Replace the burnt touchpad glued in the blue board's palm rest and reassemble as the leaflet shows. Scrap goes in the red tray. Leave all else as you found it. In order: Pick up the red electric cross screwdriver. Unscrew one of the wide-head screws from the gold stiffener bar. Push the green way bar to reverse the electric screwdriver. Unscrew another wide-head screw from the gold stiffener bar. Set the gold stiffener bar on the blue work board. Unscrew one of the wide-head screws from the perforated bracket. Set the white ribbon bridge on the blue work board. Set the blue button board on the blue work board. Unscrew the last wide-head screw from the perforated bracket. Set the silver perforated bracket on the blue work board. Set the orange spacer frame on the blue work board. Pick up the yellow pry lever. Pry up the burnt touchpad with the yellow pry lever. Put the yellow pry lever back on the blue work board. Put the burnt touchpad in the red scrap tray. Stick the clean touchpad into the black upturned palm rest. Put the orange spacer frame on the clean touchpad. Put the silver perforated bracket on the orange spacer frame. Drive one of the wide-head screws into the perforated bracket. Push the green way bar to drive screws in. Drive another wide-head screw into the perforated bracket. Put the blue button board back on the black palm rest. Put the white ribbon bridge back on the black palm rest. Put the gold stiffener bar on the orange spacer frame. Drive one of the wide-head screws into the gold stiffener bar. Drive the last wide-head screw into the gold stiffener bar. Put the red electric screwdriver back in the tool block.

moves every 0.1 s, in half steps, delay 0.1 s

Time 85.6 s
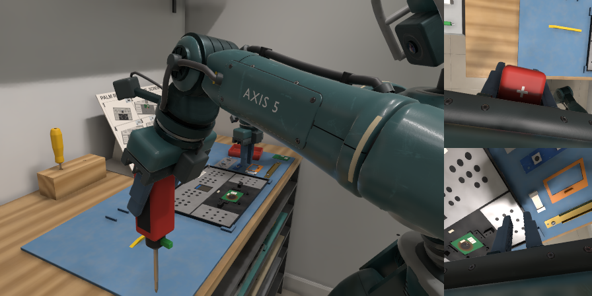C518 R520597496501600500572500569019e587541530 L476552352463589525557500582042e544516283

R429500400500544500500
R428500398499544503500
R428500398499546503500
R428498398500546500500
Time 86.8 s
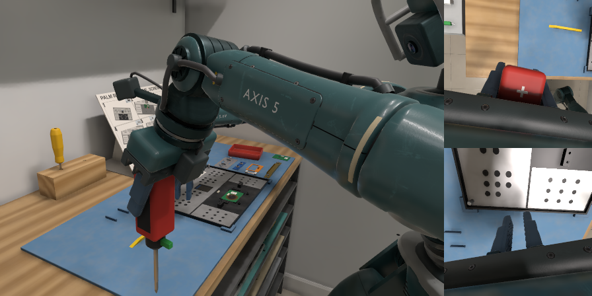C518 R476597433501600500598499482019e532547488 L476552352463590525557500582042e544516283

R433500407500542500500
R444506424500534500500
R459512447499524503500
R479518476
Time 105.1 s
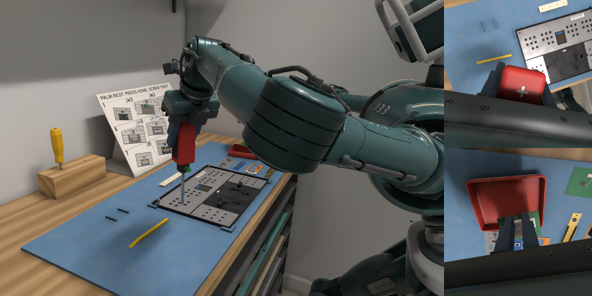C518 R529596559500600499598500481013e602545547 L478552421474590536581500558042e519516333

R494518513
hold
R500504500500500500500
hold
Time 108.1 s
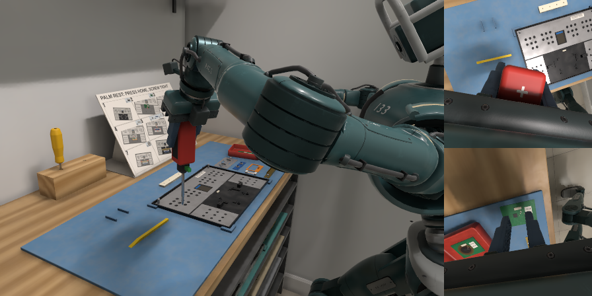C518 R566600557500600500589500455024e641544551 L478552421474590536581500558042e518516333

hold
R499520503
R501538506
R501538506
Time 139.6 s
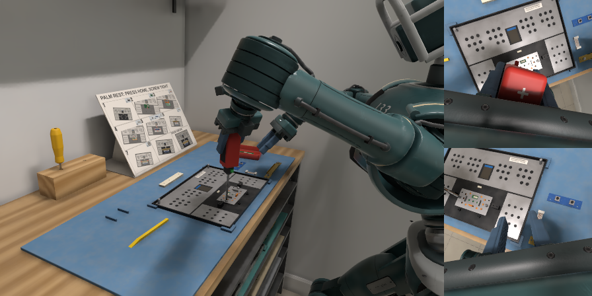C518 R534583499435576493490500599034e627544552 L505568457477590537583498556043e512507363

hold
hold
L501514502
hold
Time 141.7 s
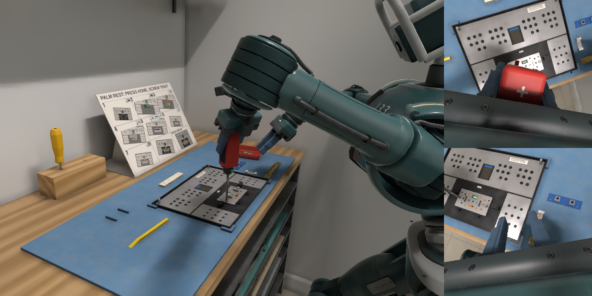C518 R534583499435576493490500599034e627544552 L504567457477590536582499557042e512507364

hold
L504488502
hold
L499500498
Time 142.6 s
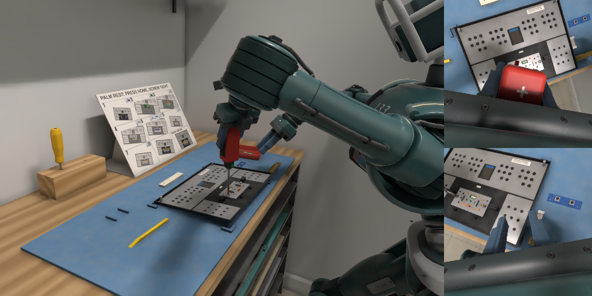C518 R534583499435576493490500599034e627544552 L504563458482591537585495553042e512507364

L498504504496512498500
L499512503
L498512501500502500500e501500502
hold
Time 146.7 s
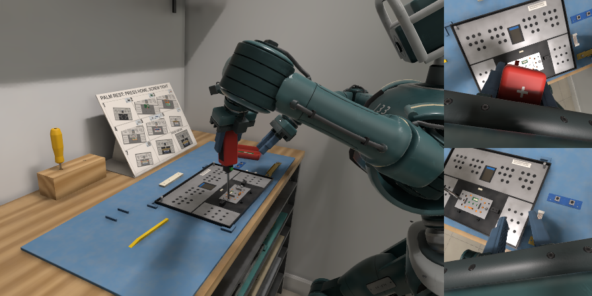C518 R534583499435576493490500599034e627544552 L503567459483592535584495554042e512508366

L497504499499492503500
hold
hold
hold
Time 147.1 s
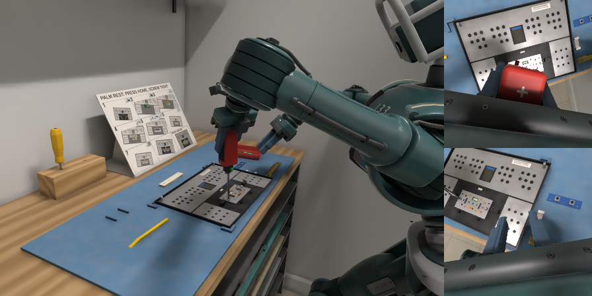C518 R534583499435576493490500599034e627544552 L503568459482592534581495558042e512508366

L497504499501496502500
L497506499498490501500
hold
L498506501499498503500
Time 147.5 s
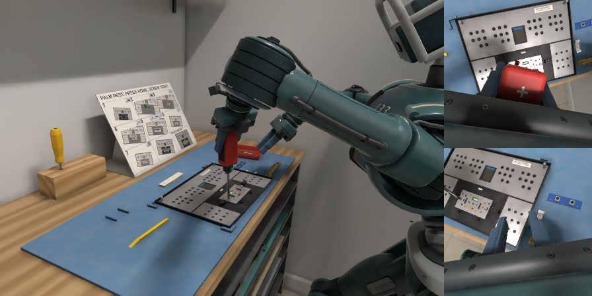C518 R534583499435576493490500599034e627544552 L503568458480593532578495562042e512507367

hold
L500506500
hold
hold
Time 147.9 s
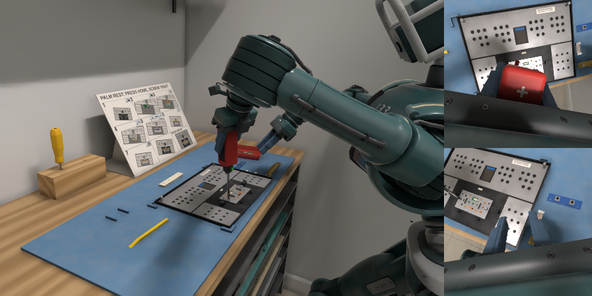C518 R534583499435576493490500599034e627544552 L503568458480593532577495564042e512507367

L500496500
L500490500501502502500
L498488501499488503500
L497488499499472503500
L497488499498478501500
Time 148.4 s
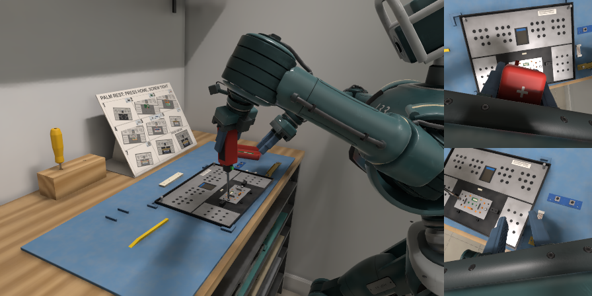C518 R534583499435576493490500599034e627544552 L503566458476592529571496571042e513505368

L499492498499492498500
L500492500
hold
hold
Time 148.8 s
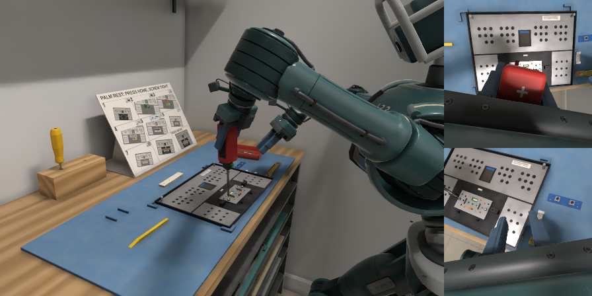C518 R534583499435576493490500599034e627544552 L503565458475593528568496573042e513504369

hold
R493506488498506492524 L501482497e507486496
R484512472497512483500 L496464489
R469522451494522471500 L479460461501496502500
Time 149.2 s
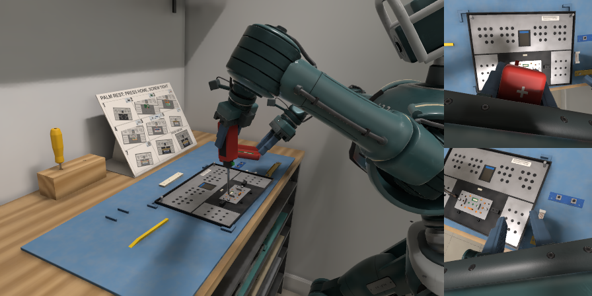C518 R533584497438578494493502600042e625544552 L503563458475593528568496573042e514503369

R459528434491532461500 L464468428502496503500
R452532419490538452500 L453474405500496504500e511506405
R451534413490540448500 L450478395500494504500e517512399
R450534411488540449500 L448480393501494506500e522518399
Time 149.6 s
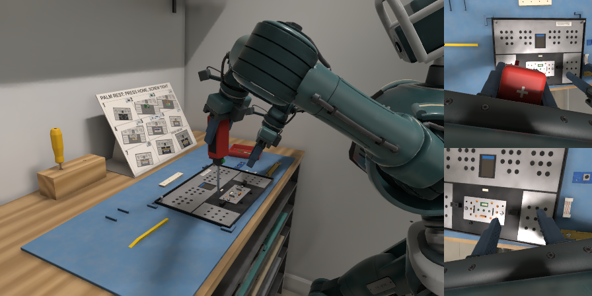C518 R524590483464593501518506598058e595546543 L495556442472592528566497575042e516503355

R454532414489538451500 L451482397501494506500e524524407
R465528430491530461500 L461486414e523522428
R476526451495520475500 L471490436499496503500
R487524478497510488500 L481490460
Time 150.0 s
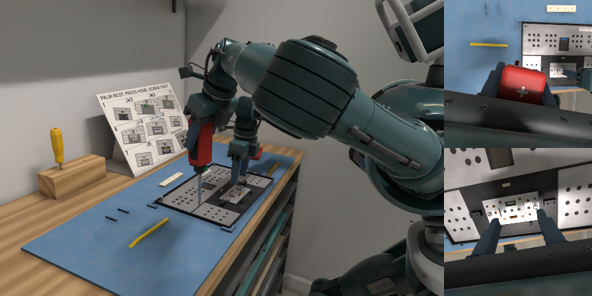C518 R515598466498600500545501589058e568548520 L485553420468590528563499578042e522509333

R496520493 L488494477
R498512501 L494496490
hold
hold
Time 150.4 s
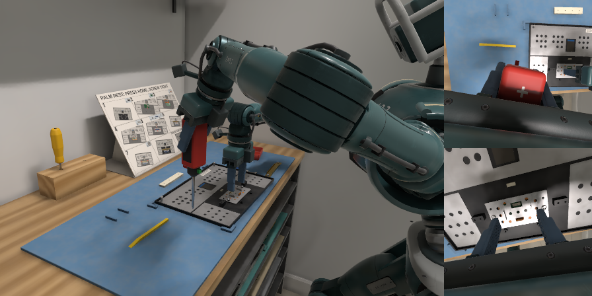C518 R514600465500600500546500589058e567549519 L483553417467590528563499578042e523510330

hold
hold
R502514499502502499500
R502528499503502498500
R502528499
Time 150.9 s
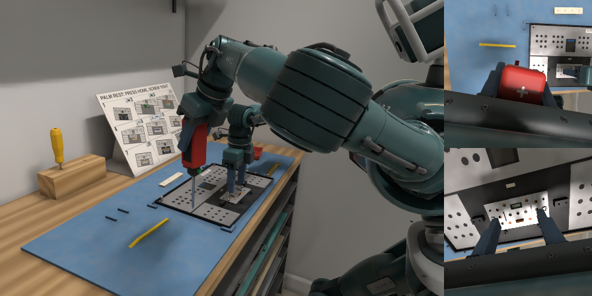C518 R514603465501600500547499588058e567550518 L483553417467590528563499578042e523510331

R500520500
hold
R500504500
hold
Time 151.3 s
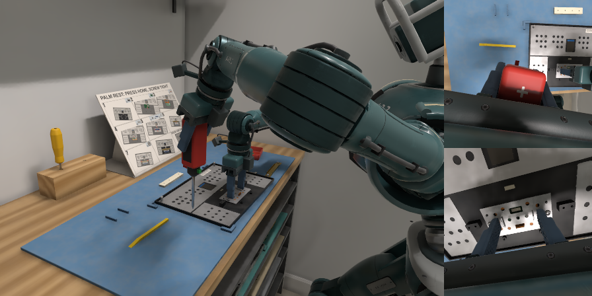C518 R514606465501600501547499588058e567552518 L483553417467590528563499578042e523510331

R500500500500500500460
R500500500500500500460
R500500500500500500460
R500500500500500500490
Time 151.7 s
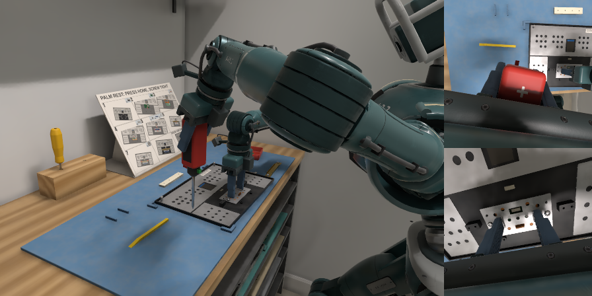C518 R514606465501600501547499588049e567552518 L483553417467590528563499578042e523510331

R500498500500500500490
R497498499500498500490
R495498499
R495498499501496502500
R492498498501496502500
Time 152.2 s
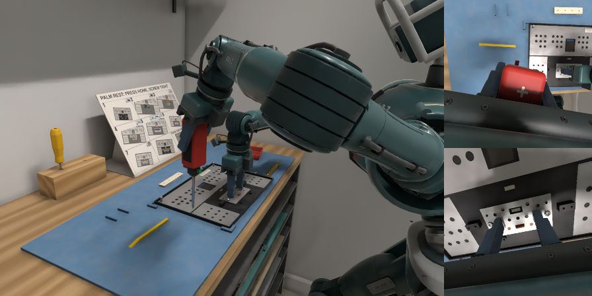C518 R514606464501600501545499589049e566552517 L483553417467590528563499578042e523510331

R492498498501496502500
R492498498501496502500
R493498500500496500500
R493498500500496500500
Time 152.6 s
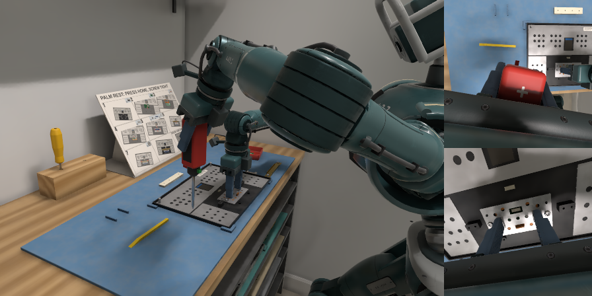C518 R513606464501600501543499590049e566552516 L483553417467590528563499578042e523510331

R495500499
R497502499499500503500
R500502500498500501500
R502500499498500501500
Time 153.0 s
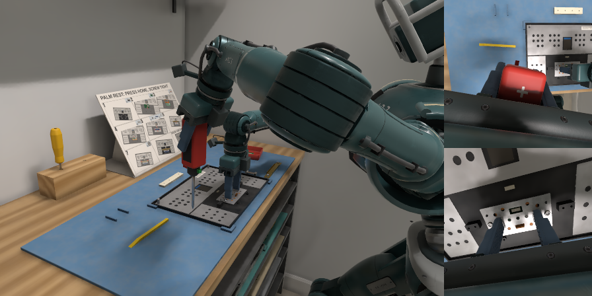C518 R512607464500600500542500591049e566552516 L483553417467590528563499578042e523510331

R502502499
R500502500498500501500
hold
hold
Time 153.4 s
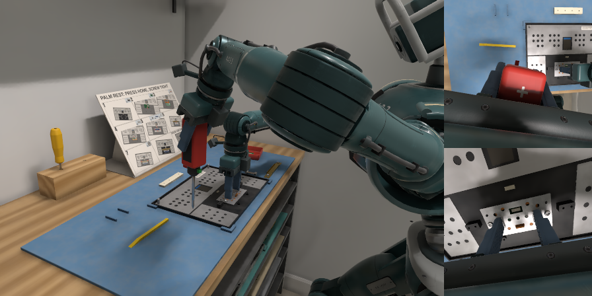C518 R512607464500600499542501591049e566552517 L483553417467590528563499578042e523510331

hold
R500500500
R502500499500500500510
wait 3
R500500500
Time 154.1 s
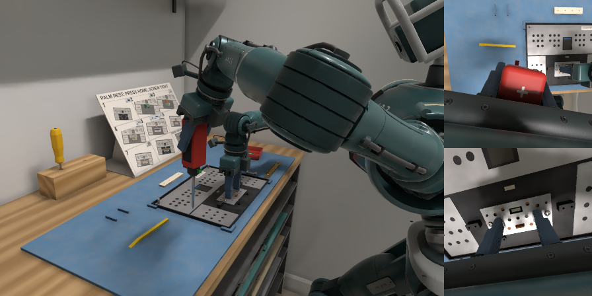C518 R512607464500600499542501591058e566552517 L483553417467590528563499578042e523510331

hold
hold
hold
R501480502501500502500 L511500519500502500500
R505462509501496506476 L522504541500506500500
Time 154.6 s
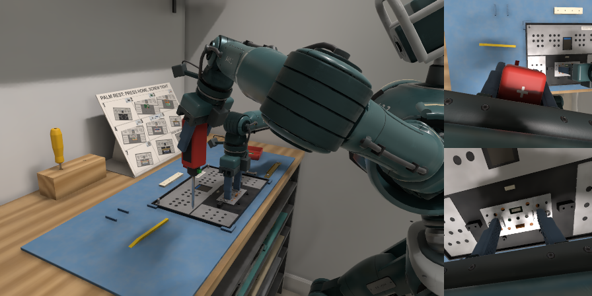C518 R512607464500600499542501591059e566552517 L483553417467590528563499578042e523510331

R521452536502486520500 L537508571500512500500
R539452563506476534500 L549510594500516500500e478474569
R551452582509468546500 L558510610500518500500e479470589
R556454590510464552500 L561512615500520500500e481474597
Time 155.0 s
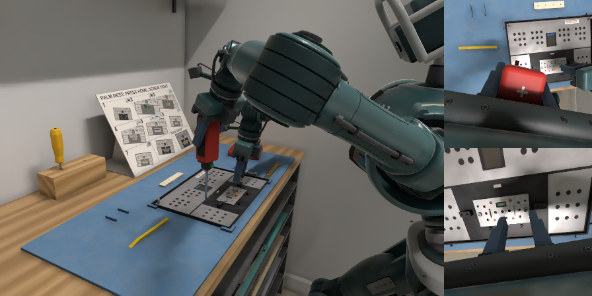C518 R519595476476597501526505597035e580547533 L493555437470590531571499570042e517505346

R560454590510464552500 L562514617500520500500e483482605
R559456584509464550500 L562514617500520500500e490486608
R551462570509470543500 L563514618502520499500e495492610
R539470554508478533500 L562514612503518501500e502500606
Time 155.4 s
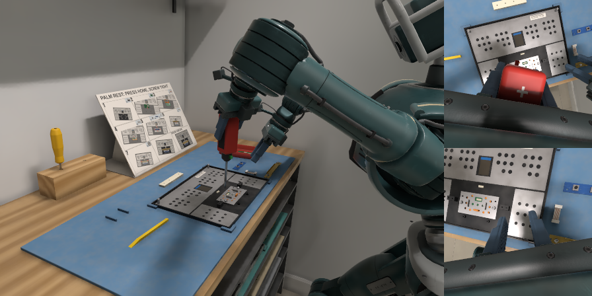C518 R529587492445584497501504600035e606545548 L504558459475591534580500560042e515502364

R525482534505486520500 L550516592503516501500e506504589
R515490521502492511500 L535520567500512500500
R506494510500496504500 L518518538500506500500
L507518512
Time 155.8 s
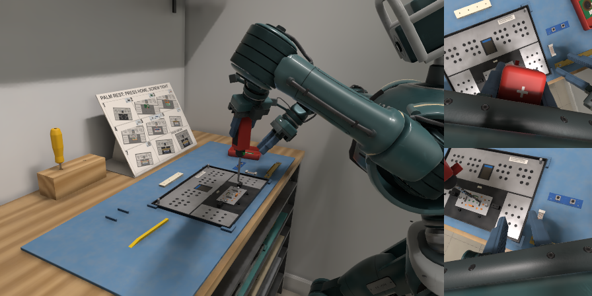C518 R534583499434575493491501600035e627544552 L514563478478591536586500552042e516503385

L499510498
hold
hold
hold
L499502498500502500500
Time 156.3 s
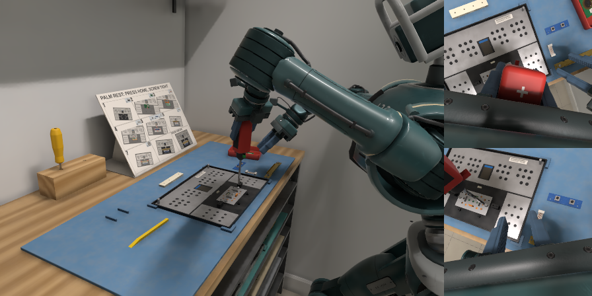C518 R534583499434575493491501600035e627544552 L514565478478590537586500552042e515504385

L499508498
L499512498500502500500
L500512500
L502514499
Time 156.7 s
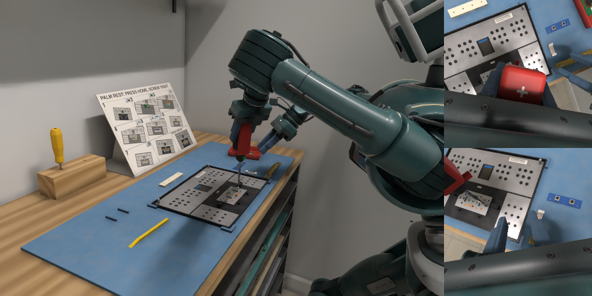C518 R534583499435575493491501600035e627544552 L514567478479590537586500551042e515505385

L502516499
hold
R500502500
hold
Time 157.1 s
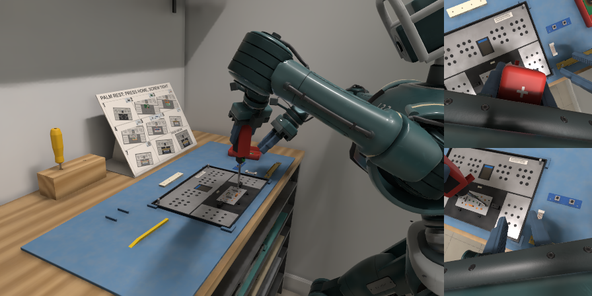C518 R534583499434575493491501600035e627544552 L514567478478590537586500551042e514505385

hold
hold
hold
hold
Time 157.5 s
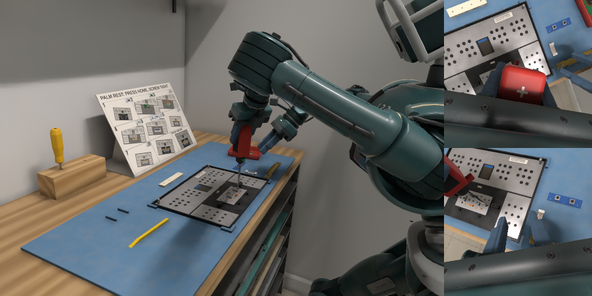C518 R534583499434575493491501600035e627544552 L514567478478590537586500551042e514505385

L500514500
hold
hold
L500514500
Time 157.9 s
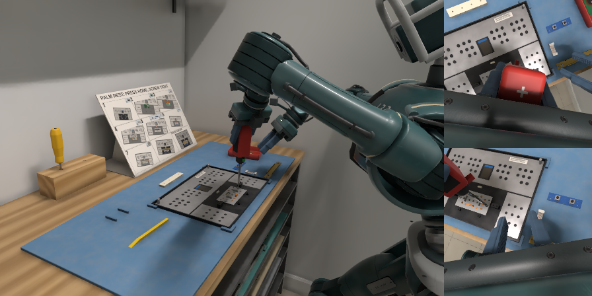C518 R534583499434575493491501600035e627544552 L514568478478590537586500551042e514505385

hold
hold
L500516500
hold
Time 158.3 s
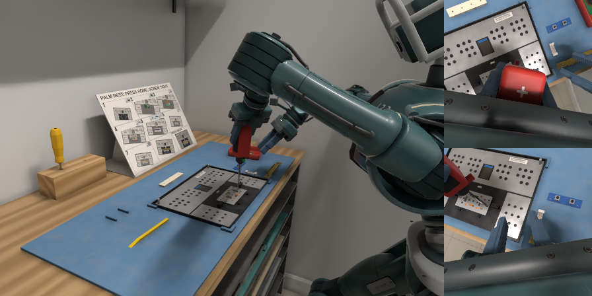C518 R534583499434575493491501600035e627544552 L514568478478590537586500551042e514505385

hold
hold
hold
hold
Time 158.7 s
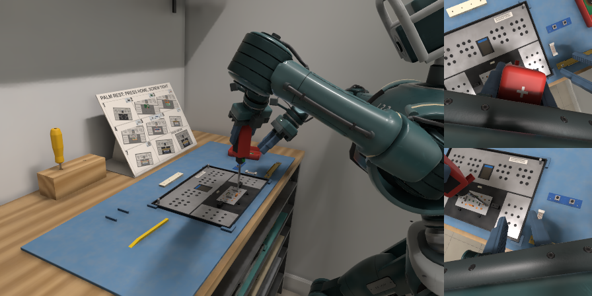C518 R534583499434575493491501600035e627544552 L514568478478590537586500551042e514505385

hold
L500516500
hold
hold
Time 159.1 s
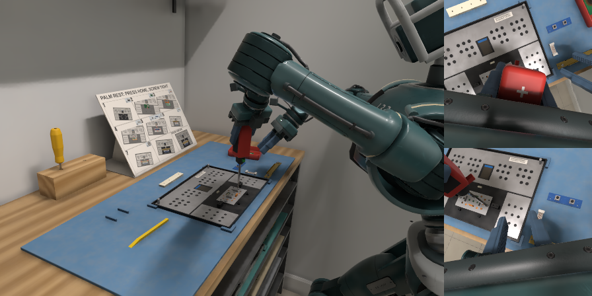C518 R534583499434575493491501600035e627544552 L514568478478590537586500551042e514506385

hold
L500516500
L500516500500502500500
hold
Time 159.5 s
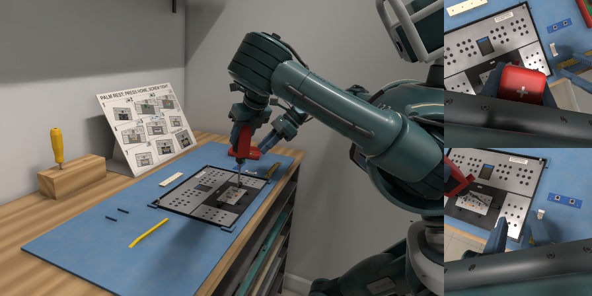C518 R534583499434575493491501600035e627544552 L514568478478590537586500552042e514505385

hold
L501516502
hold
hold
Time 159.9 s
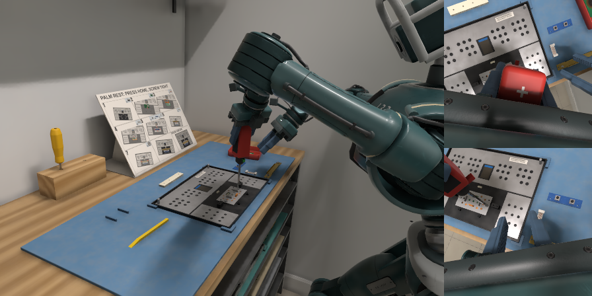C518 R534583499434575493491501600035e627544552 L514568478478590537585499553042e514505385

L500516500500496500500
L498516501500492500500
L498516501500496500500
hold
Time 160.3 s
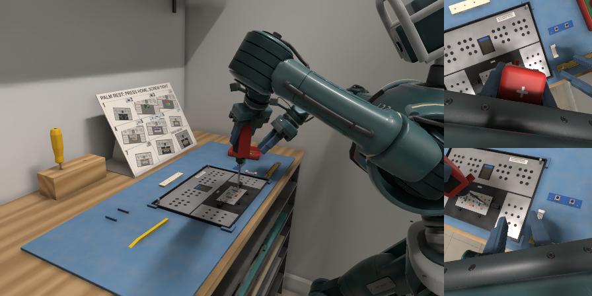C518 R534583499434575493491501600035e627544552 L514568478476590536583500556042e515505386

L500516500500504500500
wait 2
L500506500
L500498500500502500500
L498496501500488500500e507490508
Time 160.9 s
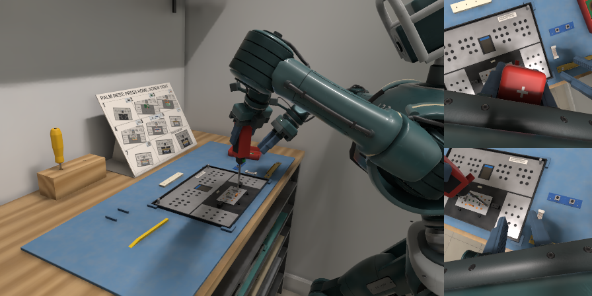C518 R534583499435575493491501600035e627544552 L514568478476590536583500556042e515505386

L497496499500474500500
L499492498500480500500
L499490498
L500492500500498500500
